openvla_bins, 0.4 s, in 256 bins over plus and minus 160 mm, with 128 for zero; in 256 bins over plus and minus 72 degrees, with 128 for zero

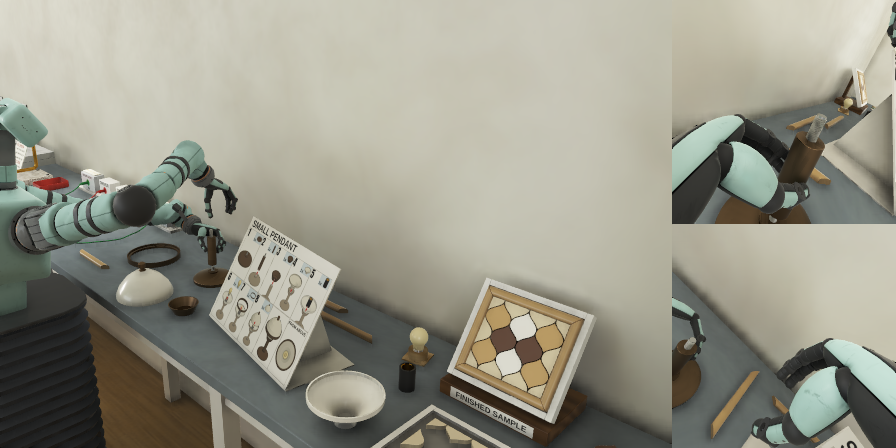R -328 -34 1769, 0 94 35, 72 -24 65, 46, tips 13 10 104, 18 68 106, 4 69 105. L -382 75 1930, 21 71 -67, -97 7 -23, 22, tips 13 -22 104, 17 -56 105, 3 -56 105. Base. Camera 845, 0 -94 -35

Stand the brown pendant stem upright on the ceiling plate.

128 128 128 128 128 128 145 128 128 128 128 128 128 128 128 128 128 136 131 128 128 128 22 127 130 128 128 127 128 128 128 128 128 128 128
